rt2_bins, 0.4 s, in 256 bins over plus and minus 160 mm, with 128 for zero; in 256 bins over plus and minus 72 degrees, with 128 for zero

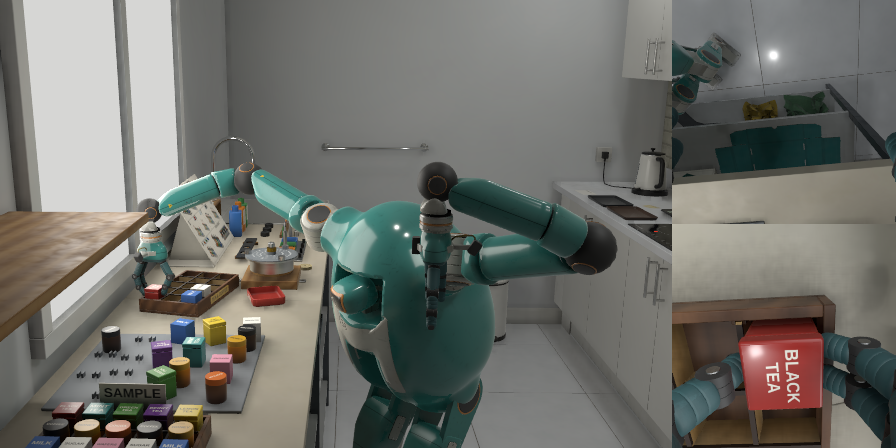R 353 -661 60, 0 2 -100, 59 -81 -2, 41, tips 0 -30 145, 12 28 146, -12 28 147. L 267 360 272, -1 0 -100, 76 65 0, 126, tips 0 75 145, 12 -74 147, -12 -74 147. Base. Camera 1205 1229 722, -61 -76 -23, -78 63 0

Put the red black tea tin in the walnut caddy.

0 128 128 128 128 128 128 156 128 121 129 128 134 128 128 134 128 128 128 128 128 128 128 0 128 128 128 128 128 128 128 128 128 128 128 128
